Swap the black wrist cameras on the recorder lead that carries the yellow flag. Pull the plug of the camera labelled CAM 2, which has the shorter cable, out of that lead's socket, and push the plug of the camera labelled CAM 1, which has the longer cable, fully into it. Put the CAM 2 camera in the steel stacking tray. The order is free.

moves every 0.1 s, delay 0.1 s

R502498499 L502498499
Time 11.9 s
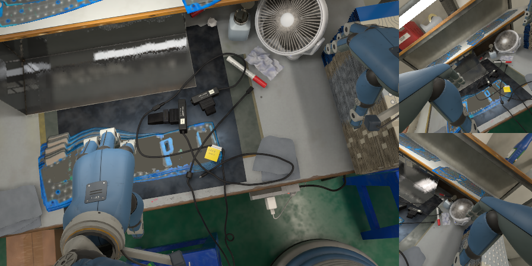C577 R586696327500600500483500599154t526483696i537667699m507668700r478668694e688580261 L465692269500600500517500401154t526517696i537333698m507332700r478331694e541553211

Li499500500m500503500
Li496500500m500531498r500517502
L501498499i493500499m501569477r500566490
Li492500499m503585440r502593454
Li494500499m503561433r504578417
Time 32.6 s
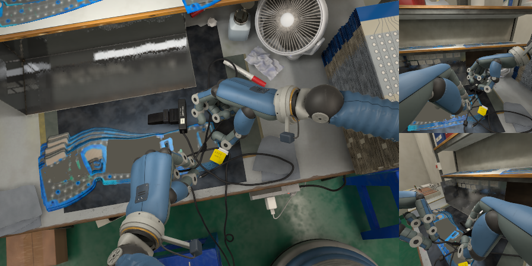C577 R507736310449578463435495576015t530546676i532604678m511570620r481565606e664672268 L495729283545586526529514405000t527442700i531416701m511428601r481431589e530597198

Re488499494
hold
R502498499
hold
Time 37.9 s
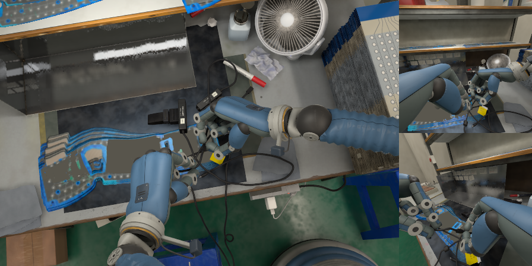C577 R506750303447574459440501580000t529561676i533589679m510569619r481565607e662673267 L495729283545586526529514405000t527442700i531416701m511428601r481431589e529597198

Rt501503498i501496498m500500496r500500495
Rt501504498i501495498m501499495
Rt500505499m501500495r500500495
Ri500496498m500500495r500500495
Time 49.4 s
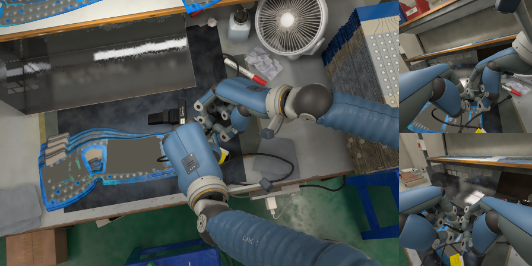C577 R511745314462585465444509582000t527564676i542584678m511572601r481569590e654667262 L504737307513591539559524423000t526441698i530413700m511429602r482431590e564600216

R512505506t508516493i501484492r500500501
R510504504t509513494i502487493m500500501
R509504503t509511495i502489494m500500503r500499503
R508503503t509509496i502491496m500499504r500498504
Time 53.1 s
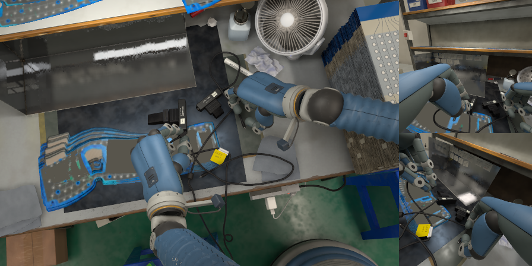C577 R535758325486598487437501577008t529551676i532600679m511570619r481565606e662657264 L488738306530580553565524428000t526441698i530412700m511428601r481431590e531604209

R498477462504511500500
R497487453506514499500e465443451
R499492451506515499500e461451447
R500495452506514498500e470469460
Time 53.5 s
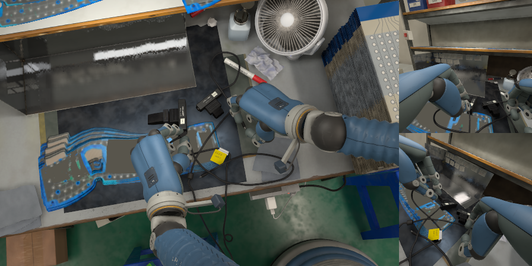C577 R534752314483598493446496584008t529550676i532599679m511570619r481565606e658642255 L488738306530580553565523428000t526441698i530412700m511428601r481431590e531604209

R500498453506514498500e484490481
R499502454506513498500e493506499
R498507464504510499500e498520512
R498514477e501529520 Lt508473490
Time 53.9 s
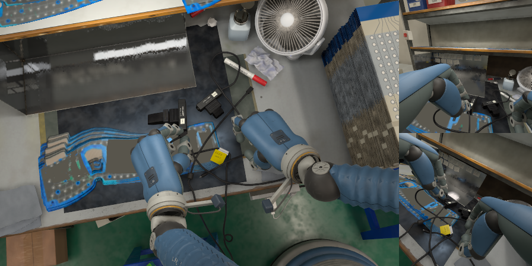C577 R533752300484599504461490592008t529550676i532599679m511570619r481565606e650630242 L488738306530580553565523428000t526441698i530412700m511428601r481431590e531604210

R499515490e502530522
Re502524517
R501503499 L501498500
hold
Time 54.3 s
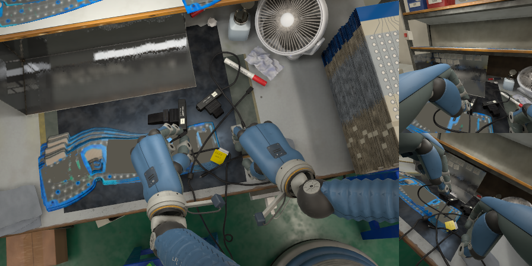C577 R533756296485599505464489593008t529550676i532599679m511570619r481565606e651636247 L488738306529580553565524428000t526440698i530412700m511428601r481431590e531604210

R502498499500500500500 L502497499
hold
hold
R500502499500503500500t500501500i500499499e494514504 L501498499
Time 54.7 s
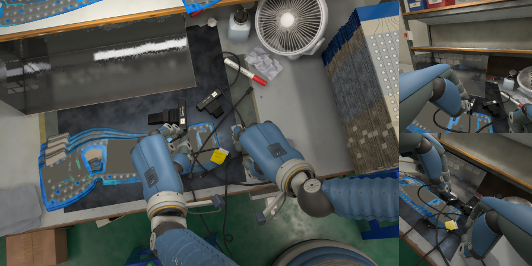C577 R533756296485599505464490593008t529550676i532599679m511570619r481565606e651636247 L488738306529580553565524428000t526440698i530412700m511428601r481431590e531604209

R498507499500507500500t500503500i500497499m500500497r500500497e491523506
R496513499500512500500t500501500i500499499m500501500r501500500e489538512
R495517499500515500500t500502499i500497499m500500498r500500498e489551517
R496517500501515500500t500499501i500501501m500500502r500500502e490558519
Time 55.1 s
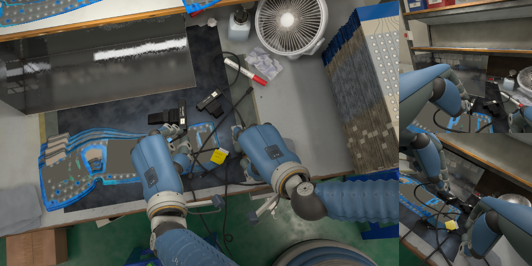C577 R531760296486599507474490596006t530552675i532598678m511570618r482565605e649644250 L488738306529580553565524428000t526440698i530412700m511428601r481431590e531604210

R497516500501513500500i500501501e493557517
R498515500501509500500t500499501e493549512
R499515500500505501500e494540509
R499515500500502501500e495532506
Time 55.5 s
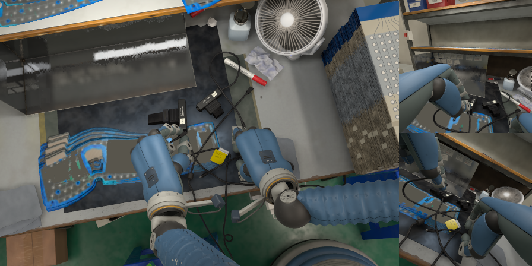C577 R530765297487599509486489598007t529552676i532599679m511570619r482565607e648657254 L488738306529580553565524428000t526440698i530412700m511428601r481431590e531604210

R500515499e497527505
R500509499e497520503
hold
R501500499
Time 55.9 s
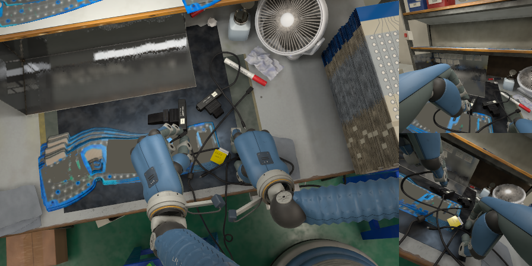C577 R530769297487599509487490599007t529552676i532599679m511570619r482565607e647664256 L488738306529580553565524428000t526440698i530412700m511428601r481431590e531604210

Rt500504500i500496500
Rt500505500i500495500
Ri500495500
Rt500503500i500495500
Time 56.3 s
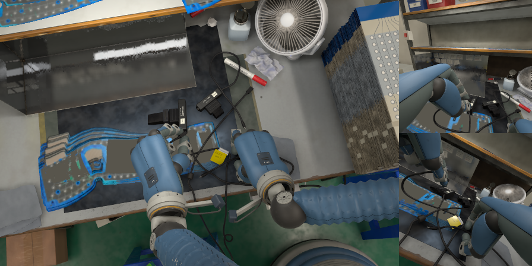C577 R530769296486599508487490599001t529556676i532594679m511570619r482565607e648665257 L488738306529580553565524428000t526440698i530412700m511428601r481431590e531604210

Rt500502500i501495500
Rt500503500i501494500
Rt500503500i501494499 Lt509473490i504523490
Rt500504500i500494499
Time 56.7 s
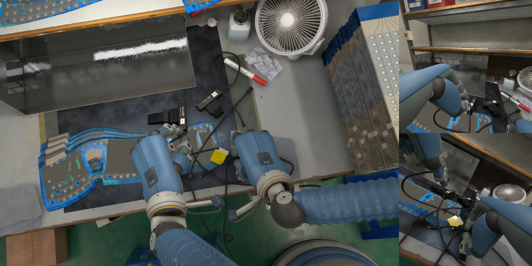C577 R530769296486599508487490599000t529557676i533589679m511570619r482565607e648665257 L488738306529580553565524428000t526440698i530412700m511428601r481431590e531604210

Rt500504500i500495499
Rt500504500i501494499
Rt500501500i500498499
Rt500503499i501496498m500500498r500500498
Rt500506498i501494497m500499495r500500495
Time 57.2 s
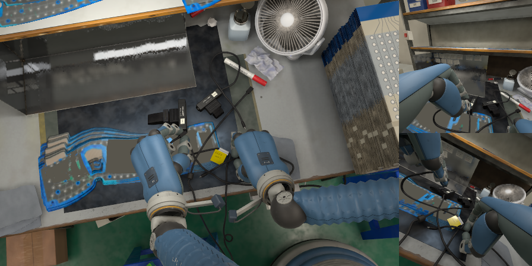C577 R530769296486599508487490599000t530558676i533587680m511570619r482565607e648665257 L488738306529580553565524428000t527440697i530412700m511428601r481431590e531604210

Rt501507497i502493496
Rm500500495r500500495
R501499500i501494497m500500495r500500495
Rm500500495
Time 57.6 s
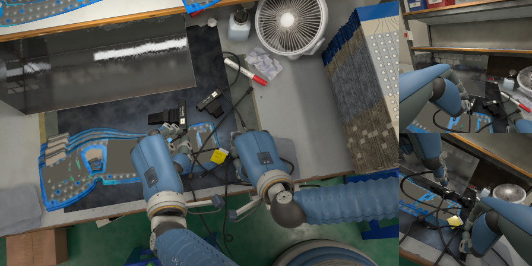C577 R530769297486599509487490599000t531559676i534585679m511570613r482565600e648665257 L488738306529580553565524428000t527440697i530412700m511428601r481431590e531604210

Rm500500495r500501496
Rm500500495r500501496
Rm500500495r500501496
Rm500500495r500501496
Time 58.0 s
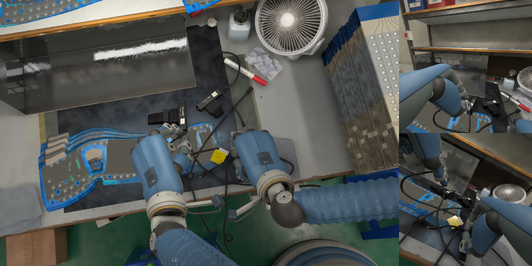C577 R530769297486599509487490599000t530559676i534585679m511570606r482566595e648665257 L488738306529580553565524428000t527440697i530412700m511428601r481431590e531604210

R505496501m500501496r500501497e501506502
R512492505m500502498r500502497e511509510
R519486509m500502498e518507515
R524483511r500502499e523501516
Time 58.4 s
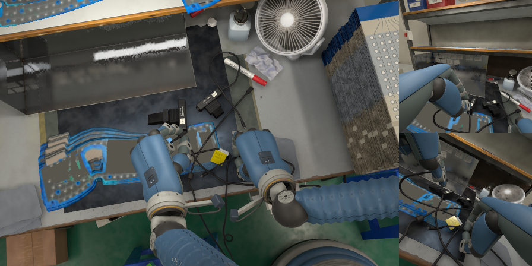C577 R531768298486599509487489599000t530559676i534585679m511571602r482568591e649665257 L488738306530580553565524428000t527440697i530412700m511428601r481431590e531604209

R524478512499501500500e521495513
R523474512498503500500 L501498499
R522468514497505499500
R521464515496507499500
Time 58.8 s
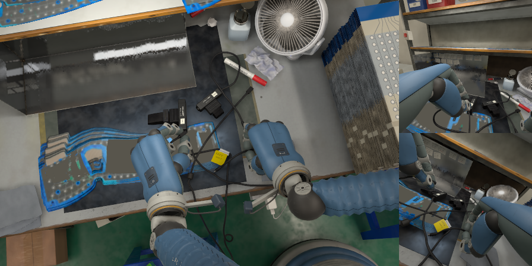C577 R539761302486599509489489599000t530559676i534585679m511572601r482569590e657662263 L488738306530580553565524428000t527440697i530412700m511428601r481431590e531604209

R519465515496507499500
R516468513496506499500
R512477508497504499500
R507486504
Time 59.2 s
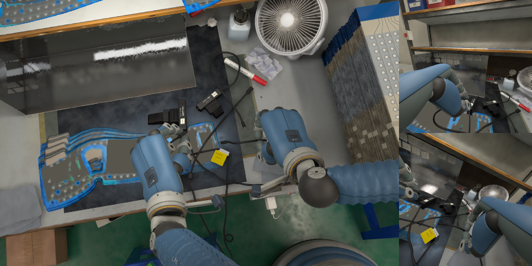C577 R545750307487599505496495600000t530559676i534585679m511572601r482569590e663655264 L488738306530580553565524428000t527440697i530412700m511428601r481431590e531604210

Rt500504499i501496498
Rt499502499i500497498m500500502r500499501
Rm500499504r500498503
Rm500499505r500498504
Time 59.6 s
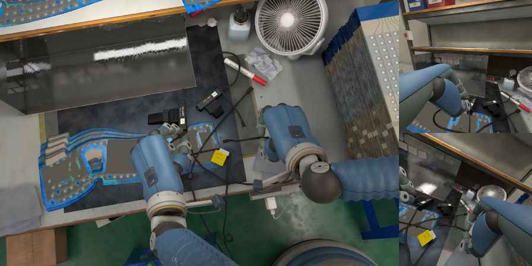C577 R546749307488599505497495600000t530559676i533586679m511571603r482568591e664655264 L488738306529580553565524428000t527440697i530412700m511428601r481431590e531604210

Rt500503499m500499504r500499504
Rm500500503
R501499500
hold
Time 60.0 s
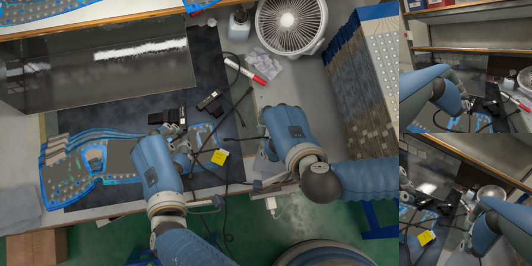C577 R546749307488599505497495600000t530559676i533586679m511571607r482567595e664655264 L488738306529580553565524428000t527440697i530412700m511428601r481431590e531604210

Rm500500501
hold
hold
hold
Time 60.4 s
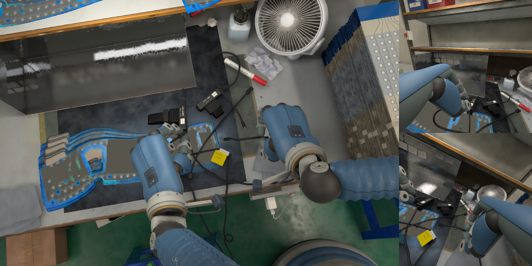C577 R546749308488599505497495600000t530559676i533586679m511571608r482567595e663655264 L488738306529580553565524428000t527440697i530412700m511428601r481431590e531604210

R510506500
R519514500
R527523500
R529527500
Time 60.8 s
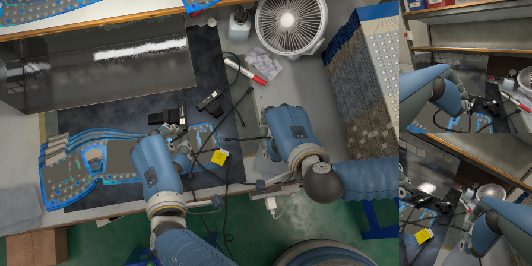C577 R549752308488599505497495600000t530559676i533586679m511571608r482567595e665655265 L488738306530580553565524428000t527440697i530412700m511428601r481431590e531604210

R526528500498500500500i501496498 Lt507474491i504524491
R521529499496500500500t500504499i501495498m500500498r500500499
R517526500495500499500m500501497r500501497e509521509
R514524499496500499500t500505499m500500497e505520507
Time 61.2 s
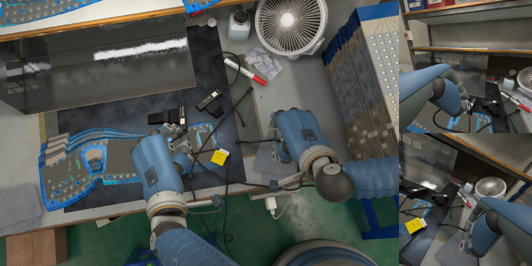C577 R558763308487599502497497600000t530559676i533586679m511571606r482567594e673659269 L488738306529580553565524428000t527440697i530411700m511428601r481431590e531604210

R509514500t500502499i500499498m500500501r500499501e503517505
R505506499t499497499i499507499m500502506r500498508e499510502
R502500498499500500500t500493500i499511499m500500509r500497513
Rt500493501i499511500m500499506
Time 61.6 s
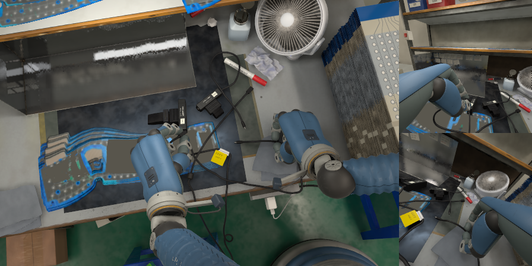C577 R560767308488599500497499600000t530558675i533590678m511572609r482566598e674662271 L488738306529580553565524428000t527440697i530411700m511428601r481431590e531604209

R501498499i499507500m500500504r500499506
Rt500498500i500502500m500500504
hold
Ri500499500m499500503
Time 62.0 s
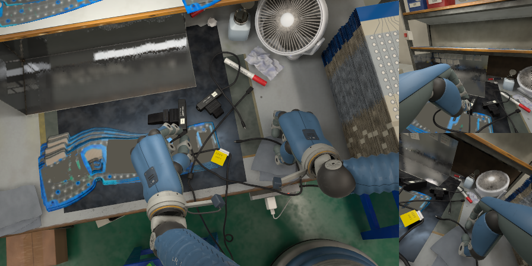C577 R560767308488599500497500600008t530552676i532599678m511571616r482564607e674662271 L488738306529580553565524428000t527440697i530411700m511428601r481431590e531604210

Rm499500503
Rm500499502
Rm500499502
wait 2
R500489499
R498481499
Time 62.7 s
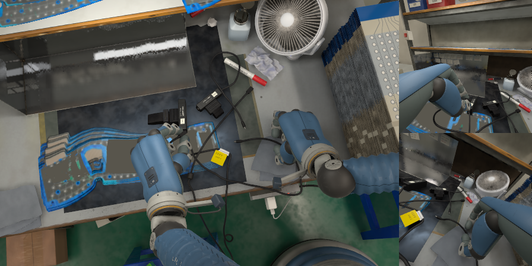C577 R560767308488599500497500600007t530551676i532599678m511570620r482564607e674662271 L488738306529580553565524428000t527440697i530411700m511428601r481431590e531604210

R489477500
R479481501500501500500
R468489501500502500500
R462494501500503501500
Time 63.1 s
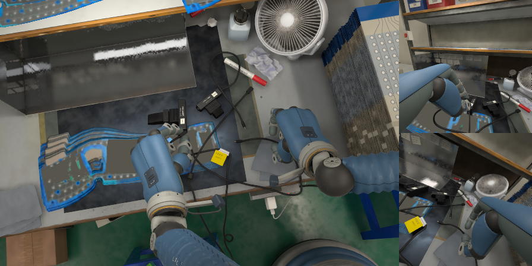C577 R554761308488599499498501600007t530551676i532598678m511570620r482564607e670660268 L488738306529580553565524428000t527440697i530411700m511428601r481431590e531604210

R460498501
R462499502500502502500
R468499502501502502500
R476499501
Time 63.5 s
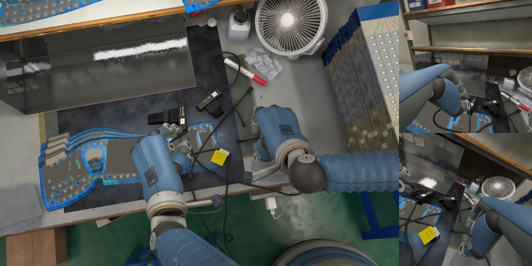C577 R541761309488599498500502600007t530551676i532598678m511570620r482564607e657665263 L488738306529580553565524428000t527440697i530411700m511428601r481431590e531604210

R486499500
Lt506475491
hold
hold
